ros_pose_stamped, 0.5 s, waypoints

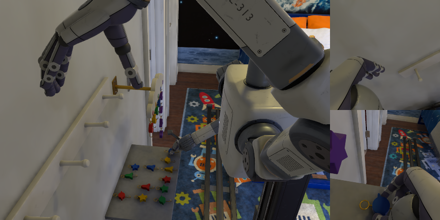R 279 -543 26, 48 -15 -86, -30 -95 0, 17, tips 15 23 124, 16 66 125, 7 43 72, -10 40 63, -21 39 57. L 414 368 921, 0 0 -100, -100 0 0, 96, tips 15 12 123, 21 -106 124, 4 -106 125, -13 -107 122, -28 -104 102. Base. Camera 310 763 1120, 1 -85 -53, -100 -1 0
right_pose: {position: {x: 0.2794, y: -0.5427, z: 0.0259}, orientation: {x: 0.954, y: -0.146, z: 0.258, w: 0.038}}
right_gripper: {position: 0.0166}
right_thumb: {thumb_x: 0.0151, thumb_y: 0.0233, thumb_z: 0.1243}
right_index: {index_x: 0.0157, index_y: 0.0662, index_z: 0.1252}
right_middle: {middle_x: 0.0066, middle_y: 0.0435, middle_z: 0.0716}
right_ring: {ring_x: -0.0096, ring_y: 0.0402, ring_z: 0.0634}
right_little: {little_x: -0.0208, little_y: 0.0387, little_z: 0.0570}
left_pose: {position: {x: 0.4138, y: 0.3684, z: 0.9211}, orientation: {x: 0.707, y: -0.707, z: 0.000, w: 0.000}}
left_gripper: {position: 0.0960}
left_thumb: {thumb_x: 0.0150, thumb_y: 0.0120, thumb_z: 0.1231}
left_index: {index_x: 0.0211, index_y: -0.1056, index_z: 0.1242}
left_middle: {middle_x: 0.0040, middle_y: -0.1062, middle_z: 0.1253}
left_ring: {ring_x: -0.0126, ring_y: -0.1069, ring_z: 0.1215}
left_little: {little_x: -0.0282, little_y: -0.1044, little_z: 0.1022}
base: {forward: 0.0000, left: 0.0000, turn_left: 0.000}

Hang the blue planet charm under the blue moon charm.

right_pose: {position: {x: 0.2771, y: -0.5186, z: 0.1236}, orientation: {x: 0.900, y: -0.157, z: 0.404, w: 0.033}}
right_gripper: {position: 0.0016}
right_thumb: {thumb_x: 0.0160, thumb_y: 0.0350, thumb_z: 0.1213}
right_index: {index_x: 0.0168, index_y: 0.0557, index_z: 0.1224}
right_middle: {middle_x: 0.0067, middle_y: 0.0435, middle_z: 0.0668}
right_ring: {ring_x: -0.0095, ring_y: 0.0402, ring_z: 0.0587}
right_little: {little_x: -0.0206, little_y: 0.0395, little_z: 0.0529}
left_pose: {position: {x: 0.4135, y: 0.3685, z: 0.9212}, orientation: {x: 0.708, y: -0.707, z: 0.000, w: 0.000}}
base: {forward: 0.0000, left: -0.0001, turn_left: 0.000}
